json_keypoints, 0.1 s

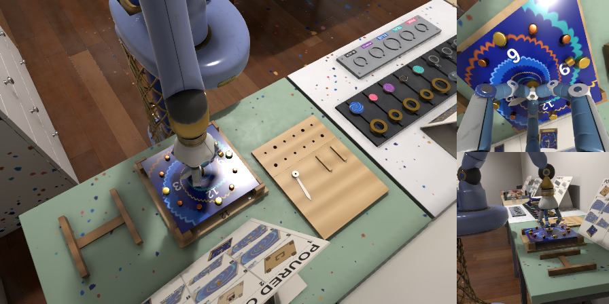R 407 -167 64, 0 0 -100, 86 50 0, 12, tips 0 -14 132, 12 6 132, -12 7 132. Base. Camera 721 -294 715, -41 29 -86, 55 83 1
{"arm": {"points": [407.5, -167.0, 184.4, 393.4, -174.8, 64.4, 421.2, -158.6, 64.4], "thumb": [0.0, -14.2, 131.8], "index": [12.2, 6.4, 131.8], "middle": [-12.2, 7.3, 131.7]}, "base": [0.0, 0.0, 0.000]}

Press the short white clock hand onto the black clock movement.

{"arm": {"points": [407.5, -166.9, 177.1, 398.7, -171.8, 57.1, 416.0, -161.7, 57.1], "thumb": [0.0, -4.2, 125.8], "index": [0.0, -2.4, 122.6], "middle": [0.5, -0.9, 120.7]}}
